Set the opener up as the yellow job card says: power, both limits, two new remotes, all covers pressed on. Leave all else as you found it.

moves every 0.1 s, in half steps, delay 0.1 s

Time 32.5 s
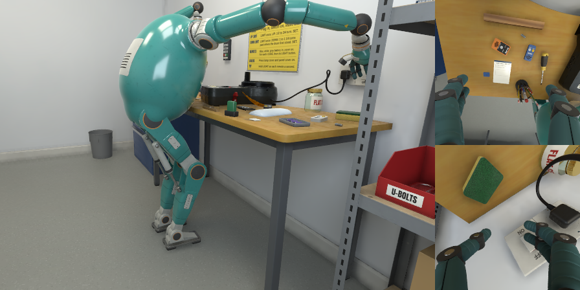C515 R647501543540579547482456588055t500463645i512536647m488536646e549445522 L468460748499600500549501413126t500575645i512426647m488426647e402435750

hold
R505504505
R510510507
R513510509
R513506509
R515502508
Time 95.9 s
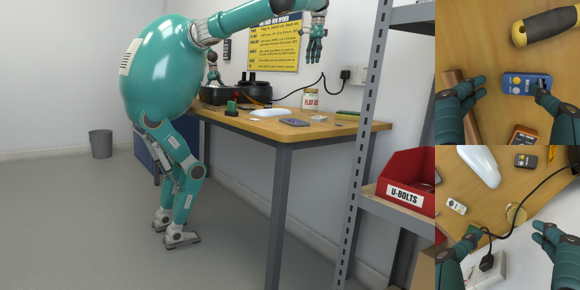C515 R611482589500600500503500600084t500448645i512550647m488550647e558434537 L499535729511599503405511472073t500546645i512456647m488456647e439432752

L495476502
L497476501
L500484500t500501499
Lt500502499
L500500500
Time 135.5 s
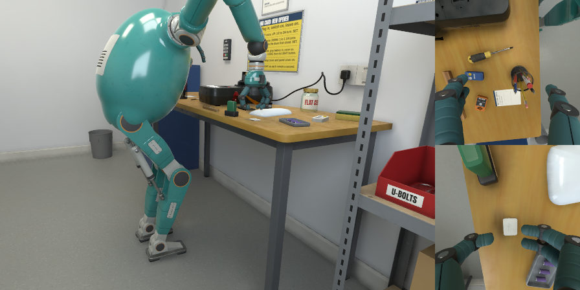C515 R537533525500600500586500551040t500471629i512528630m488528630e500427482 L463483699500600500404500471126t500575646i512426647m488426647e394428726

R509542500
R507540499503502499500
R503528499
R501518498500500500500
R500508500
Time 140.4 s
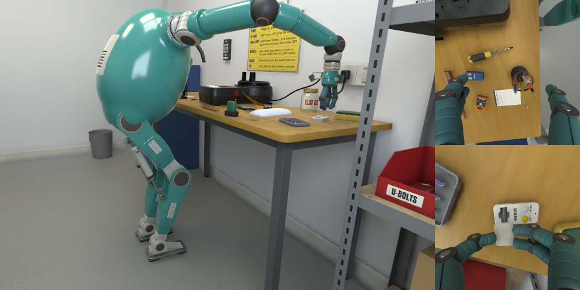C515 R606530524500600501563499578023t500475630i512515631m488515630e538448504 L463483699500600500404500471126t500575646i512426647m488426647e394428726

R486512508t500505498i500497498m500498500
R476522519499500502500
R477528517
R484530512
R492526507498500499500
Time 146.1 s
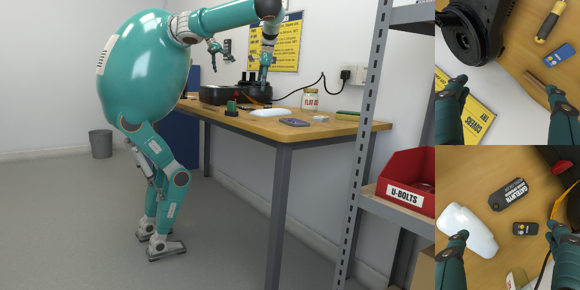C515 R550511597493598517505484599126t500425645i512574646m488574646e544443516 L512489716552586499428544554126t500575646i512426647m488426647e409423725

R445488595507480499500e535508577
R445490595507478499500e532508582
R445490595508478498500
R445488595510480499500
R443486594510480499500
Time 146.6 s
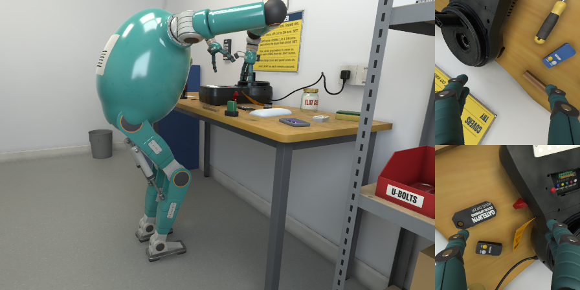C515 R535508623490597521485477596126t500425645i512574646m488574646e552445539 L512489716552586499428544554126t500575646i512426647m488426647e409423725

R443488594508480498500
R446488593508480498500e503502598
R443488594508480498500e496496598
R443488594508482498500e489498597
R443488594508486498500e482500598
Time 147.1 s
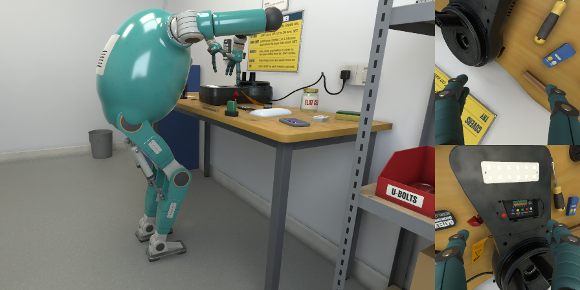C515 R521505647488596526469472591126t500425645i512574646m488574646e553446561 L512489716552586499428544554126t500575646i512426647m488426647e409423725

R447488592505490498500e476500597
R455490576e475500582
R466494557e477498563
R482494531e485492531
Re495498509
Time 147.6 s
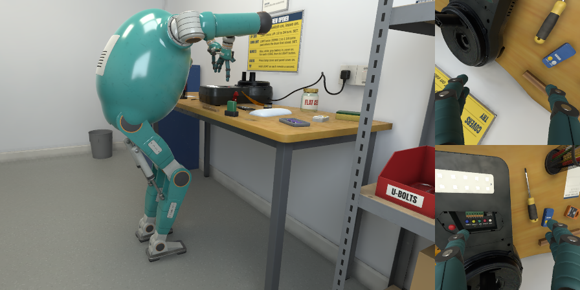C515 R507502670487595528461469587126t500425645i512574646m488574646e547445586 L512489716552586499428544554126t500575646i512426647m488426647e409423725

R500502500
hold
R500502500
R499518497
R496538495
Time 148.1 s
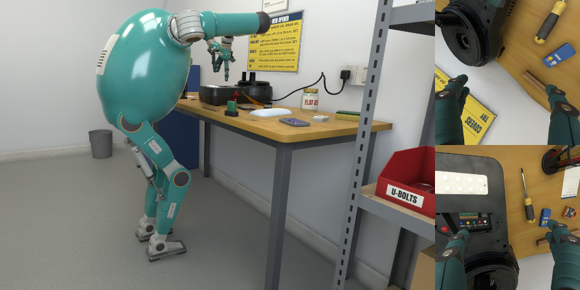C515 R507502670487595528461469587126t500425645i512574646m488574646e547446586 L512489716552586499428544554126t500575646i512426647m488426647e409423725

R496546495
R497544498
R498536499
R498526499
hold
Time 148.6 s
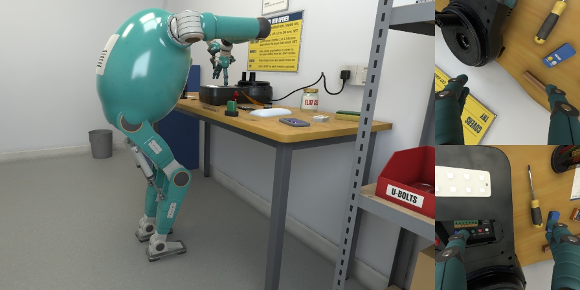C515 R506513669487595528461469587126t500425645i512574646m488574646e547452586 L512489716552586499428544554126t500575646i512426647m488426647e409423725

R501508498
R501494498
R500480500
R500480500
hold
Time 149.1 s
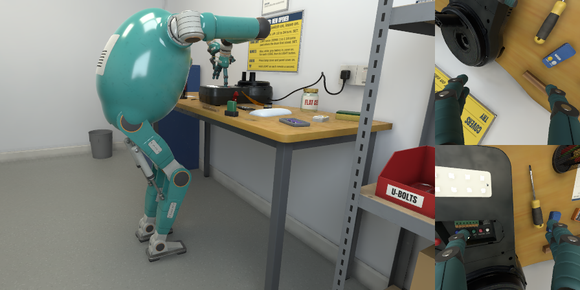C515 R506511669487595528461470587126t500425645i512574646m488574646e547450586 L512489716552586499428544554126t500575646i512426647m488426647e409423725

hold
hold
R500482500 L500518500
R500460500e498472499 L502538501
R502440501e497460498 L503560502
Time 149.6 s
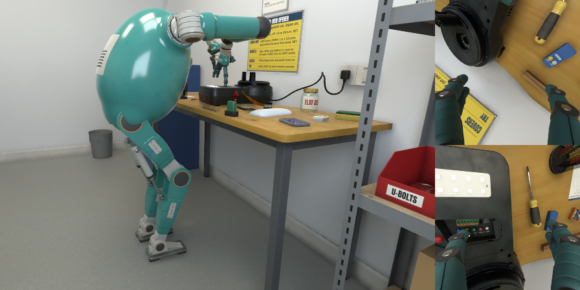C515 R506507669487595528461469587126t500425645i512574646m488574646e547448585 L512492716552586499428544554126t500575646i512426647m488426647e410424725

R502428501500498500500 L504576500
R502436501 L504582500
R502454501 L504584500500502500500
R500476500 L503568502
R500490500 L502548501
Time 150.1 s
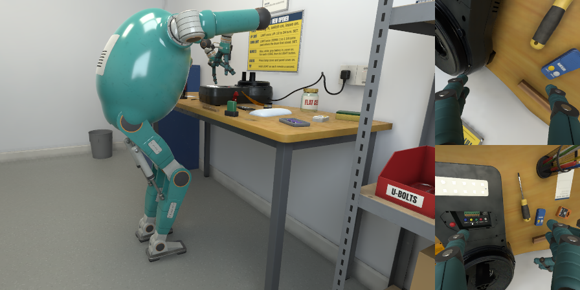C515 R506492669487595528461469586126t500425645i512574646m488574646e546440585 L513513716551586498429544555126t500575646i512426647m488426647e419426726

L500524500
hold
hold
hold
L502516501
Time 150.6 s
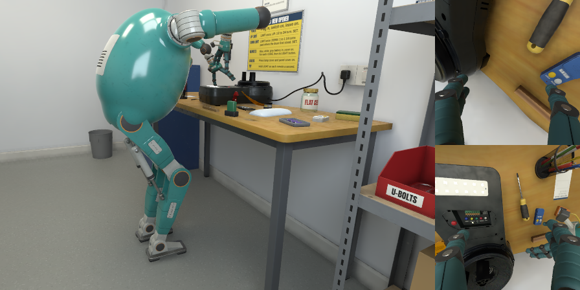C515 R506492669487595528461469586126t500425645i512574646m488574646e546440585 L513517716552586498429544555126t500575646i512426647m488426647e421426726

L502532501
L500540500
L500538500
L500530500
L500520500
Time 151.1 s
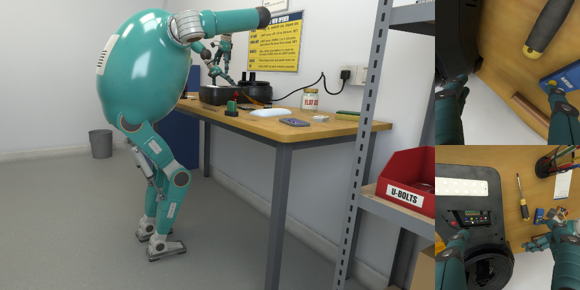C515 R506492669487595528461469586126t500425645i512574646m488574646e546440585 L513526716551586498429544555126t500575646i512426647m488426647e426429725

L500510500
L500506500
hold
hold
hold
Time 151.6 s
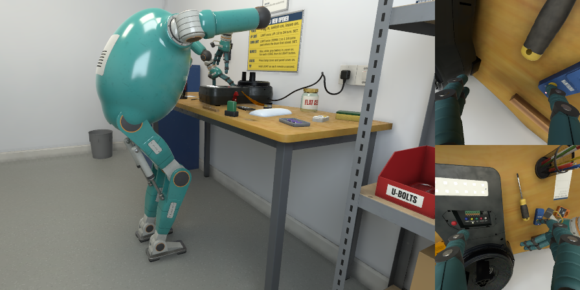C515 R506492669487595528461469586126t500425645i512574646m488574646e546440585 L513527716551586499428543555126t500575646i512426647m488426647e427429725

L499490502
L499478502
L500480500
hold
hold
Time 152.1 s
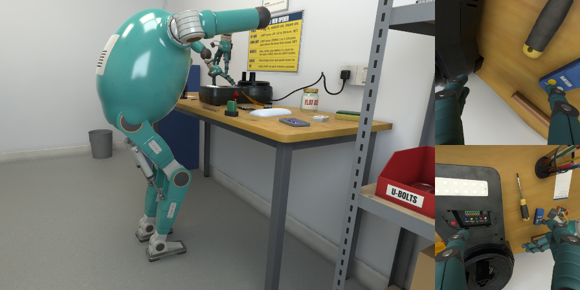C515 R506492669487595528461469586126t500425645i512574646m488574646e546440585 L513524716551586498429544555126t500575646i512426647m488426647e425428725

hold
R500520500501500498500 L502472501500500504500
R498540499 L502444501501500510500
R498548499 L502432501501500514500e483486497
R498544499 L500440500499500513500
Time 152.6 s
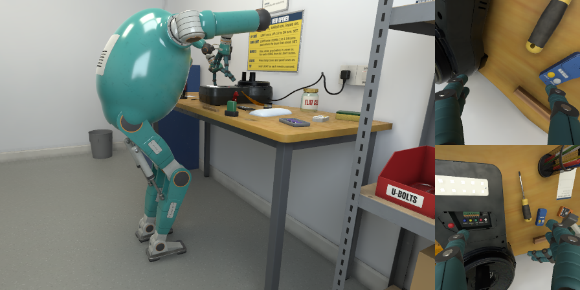C515 R506499669487595528460469586126t500425645i512574646m488574646e547444585 L513514716546589499426539555126t500575646i512426647m488426647e422425725

R498528499 L501464498500500509500
hold
L500500500
hold
hold
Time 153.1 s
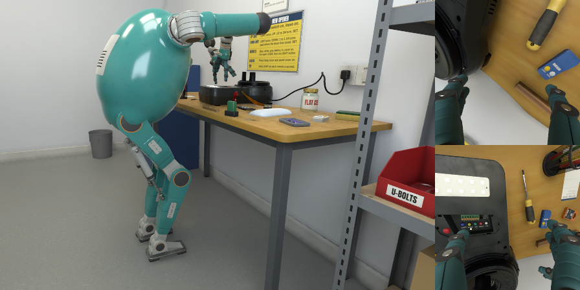C515 R506502669487595529460469586126t500425645i512574646m488574646e547446585 L514509716542591499425536555126t500575646i512426647m488426647e422424724

hold
hold
hold
hold
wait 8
R499520502e499502502
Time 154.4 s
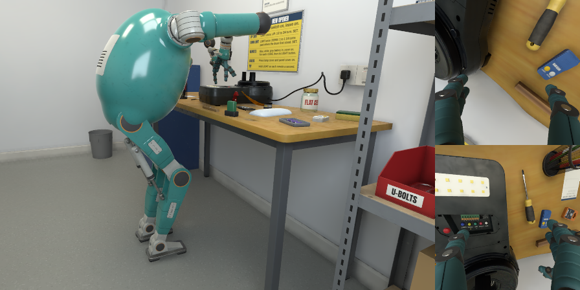C515 R506502669487595529460469586126t500425645i512574646m488574646e547446585 L513510716543590499425536555126t500575646i512426647m488426647e422424724

R499538502
R500544500
R500542500
R500534500
R500524500
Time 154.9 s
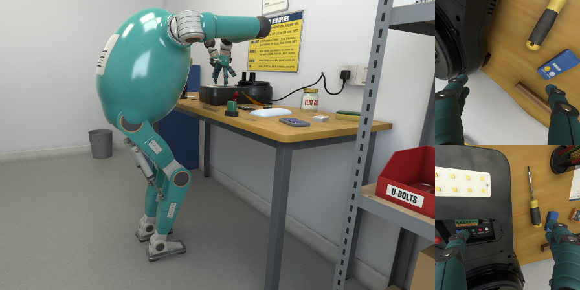C515 R506512669487595528460469586126t500425645i512574646m488574646e547451586 L513510716543591499425536555126t500575646i512426647m488426647e422424724

R500512500
R500506500
R500492500
R500478500
R500478500
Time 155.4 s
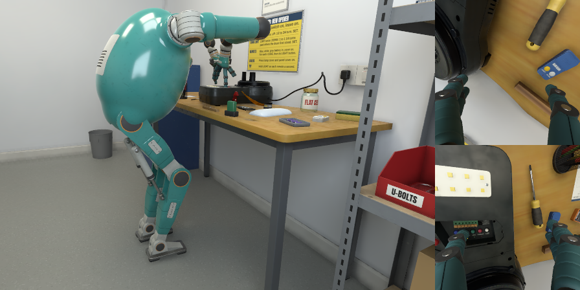C515 R506511669488595528460469587126t500425645i512574646m488574646e547450586 L513510716542591499425536555126t500575646i512426647m488426647e422424724

hold
hold
L500500500
R501496498
R504476497
R508454490500498500500
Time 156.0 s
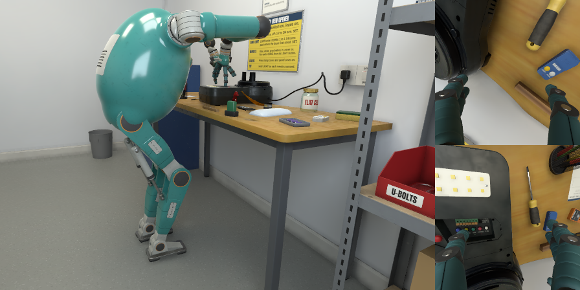C515 R506509669487595528460469586126t500425645i512574646m488574646e547449585 L513510716543590499425536555126t500575646i512426647m488426647e422424724

R529452464
R550464434e524478424
R561482419500498500500e526486404
R566494415e521496402
R566500415e514502400
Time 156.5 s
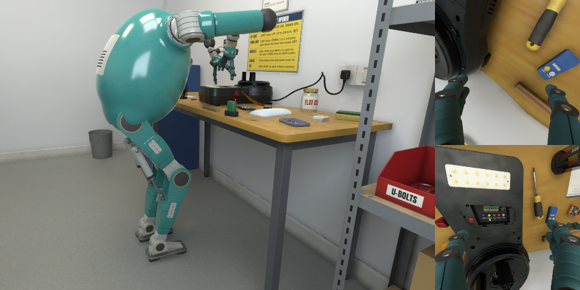C515 R517499655487595529459468586126t500425645i512574646m488574646e553444565 L513509716543590499425536555126t500575646i512426647m488426647e422424724

R567502413497498501500e508504399
R568500414e501504400
R567500416500498500500e494502405
R566502415e486494405
R565500417498498499500e482496412
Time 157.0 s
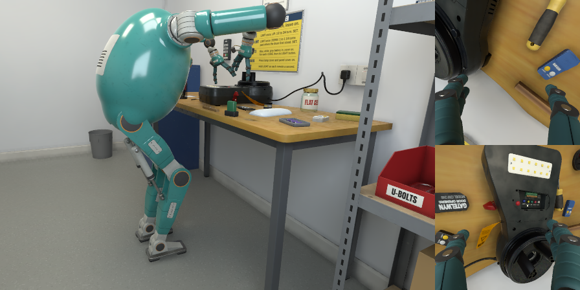C515 R534500634486595528458469585126t500425645i512574646m488574646e553445543 L513509716543590499425536555126t500575646i512426647m488426647e422424724

R566498415498498499500e478494421
R566500415
R567500416500498500500
R566502415
R566500415
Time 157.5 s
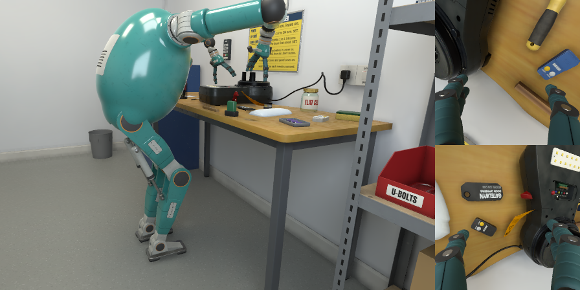C515 R554500608486595528456469584126t500425645i512574646m488574646e545444517 L513510716543590499425536555126t500575646i512426647m488426647e422424724

R566500415498498499500
R566500415
R568500414
R567500416500498500500
R566502415e485490482
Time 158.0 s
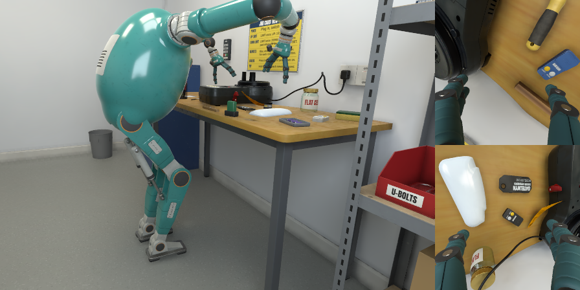C515 R570499588486595528455469584126t500425645i512574646m488574646e539443507 L513510716543590499425536555126t500575646i512426647m488426647e422424724

R565506417498498499500
R565512417498498499500
R560530421
R558546425
R554560432498498499500
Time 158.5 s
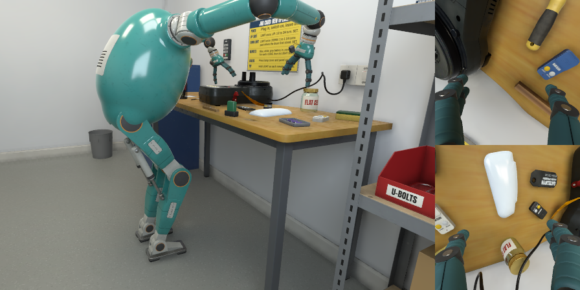C515 R588503565485595528454469583126t500425645i512574646m488574646e537443504 L513509716543590499425536555126t500575646i512426647m488426647e422424724

R547568439
R538562452
R527546464
R513524480
hold
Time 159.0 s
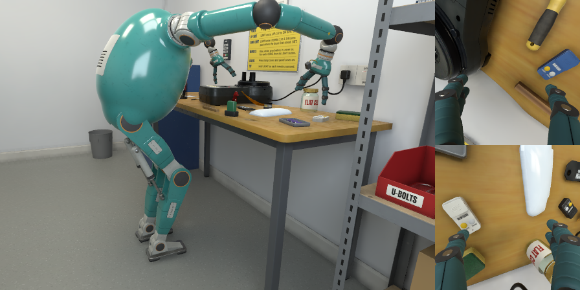C515 R600519549485595527453469583126t500425645i512574646m488574646e540451507 L513510716543590499425536555126t500575646i512426647m488426647e422424724

hold
hold
R502516501
R503532502
R503538502
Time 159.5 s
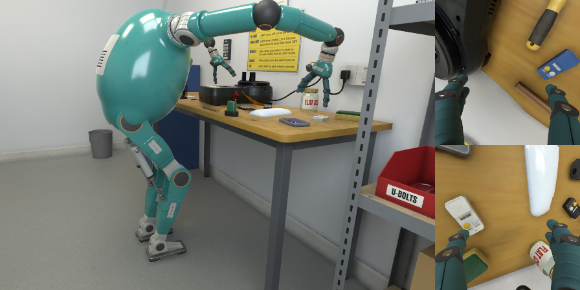C515 R600521549485595527453469583126t500425645i512574646m488574646e540451507 L513509716543590499425536555126t500575646i512426647m488426647e422424724

R502536501
R500530500
R500522500e504504505
Re503498504
R500506500
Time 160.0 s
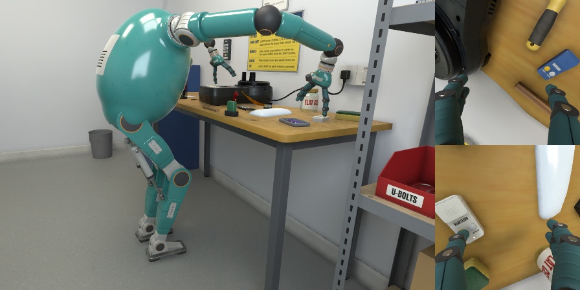C515 R601529549485595527453469583126t500425645i512574646m488574646e541454509 L513509716543590499425536555126t500575646i512426647m488426647e422424724

hold
hold
hold
R500490500
R500478500
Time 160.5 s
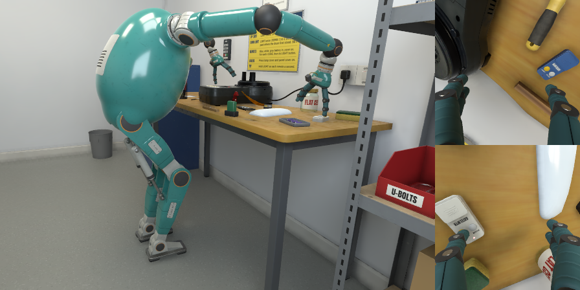C515 R601529549486595526453470583126t500425645i512574646m488574646e541454509 L513510716543590499425536555126t500575646i512426647m488426647e422424724

R500480500
hold
hold
hold
R497476501498498499500
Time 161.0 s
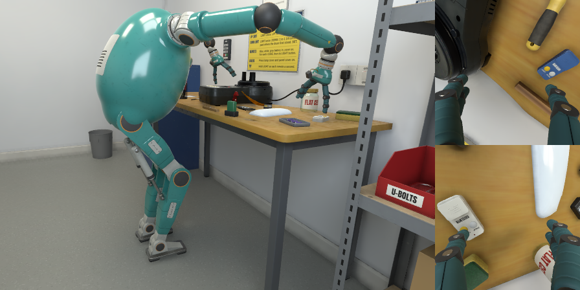C515 R601526549485595527453469583126t500425645i512574646m488574646e541453508 L513510716543590499425536555126t500575646i512426647m488426647e422424724

R488450505495496497500t500505500i500495500m500495500
R462436518490494492500t500510501i500492501m500491501
R433438529487490490500t500504501i500497501m500497501
R413450536485488489500t500501500i500498500m500498500
R405470539485490489500t500502499i500496499m500497499
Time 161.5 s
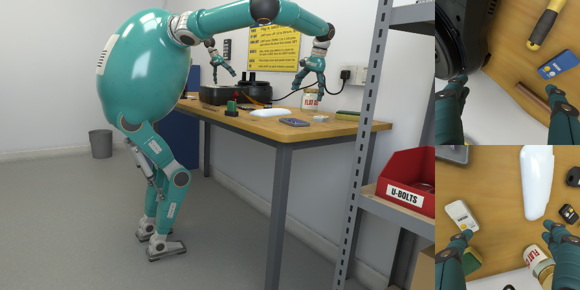C515 R590513553490598518447479582120t500431646i512568647m488568647e534443501 L513509716543590499425536555126t500575646i512426647m488426647e422424724

R406496541487490490500t500503499i500497499m500497499
R407524540486488492500t500503499i500496499m500496499
R416552536485488494500t500501500i500499500m500499500
R425566532485490494500t500504501i500495501m500496501
R440562526490494497500t500500501i500498501m500498501
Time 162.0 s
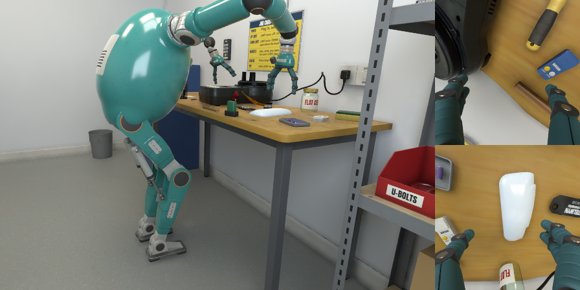C515 R568516562498600505438495578112t500434645i512563646m488563646e531441498 L513510716543590499425536555126t500575646i512426647m488426647e422424724

R455546519497496498500t500504501i500496501m500496501
R476524510t500500499i500502500m500501500
Rt500500499
Ri500502499m500502499
hold
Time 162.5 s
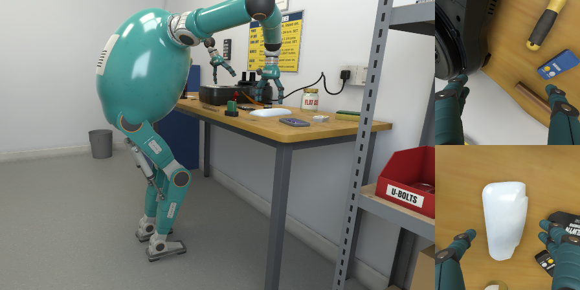C515 R558526566500600500435500576109t500436645i512563647m488562647e533444500 L513509716543590499425536555126t500575646i512426647m488426647e422424724

R501504498
R505518498e504502505
R510532499e508506507
R512540500500502500500e512514511
R510544499
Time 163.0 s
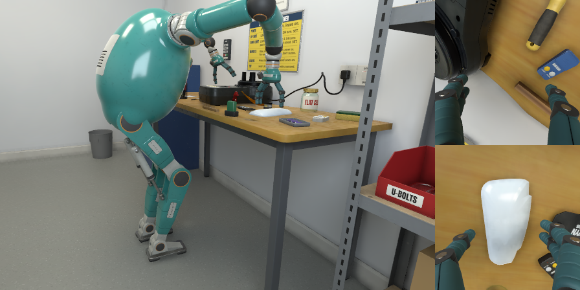C515 R560532566499600500436500577110t500436645i512563646m488563646e535446501 L513510716542591499425536555126t500575646i512426647m488426647e422424724

R504538500
R500526500
R500512500
hold
hold
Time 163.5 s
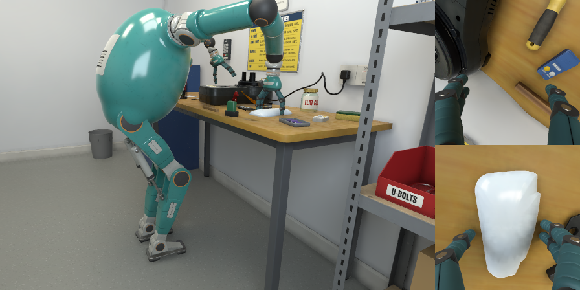C515 R561538566499600500436500577110t500436645i512563646m488563646e536449502 L513510716543590499425536555126t500575646i512426647m488426647e422424724

R500500500t500506500i500495500m500495500
Rt500513500i500487500m500488500
Ri500487500m500488500
Rt500508500i500488500m500488500
Rt500504500i500501500m500495500
Rt500493500i500499500m500499500
